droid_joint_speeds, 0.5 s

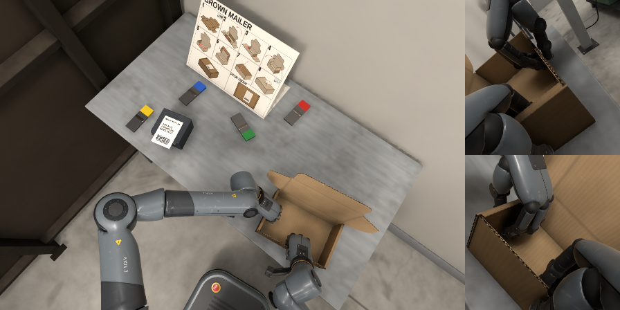R joints 20 26 -51 124 9 -94 51, 451 -18 852, -11 -2 -99, 97 21 -11, 0, tips 17 38 123, 24 57 124, 6 53 124, -13 49 121. L joints 64 64 -79 107 107 -43 -47, 514 105 826, 1 0 -100, -2 100 0, 3, tips 16 -41 121, 25 -60 124, 6 -61 124, -14 -62 120. Torso joints 630. Base. Camera 360 163 1827, 28 14 -95, 49 -87 1

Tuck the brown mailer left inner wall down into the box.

[0.08, -0.05, 0.07, 0.11, 0.05, -0.19, 0.00, 0.69, 0.000, -0.033, 0.001, 0.004, 0.035, 0.001, 0.000, 0.033, 0.001, -0.005, 0.044, 0.000, 0.00, 0.00, 0.00, 0.00, 0.00, 0.00, 0.00, 0.99, 0.000, 0.000, 0.000, 0.000, 0.000, 0.000, 0.000, 0.000, 0.000, 0.000, 0.000, 0.000, 0.000, 0.000, 0.000, 0.000]
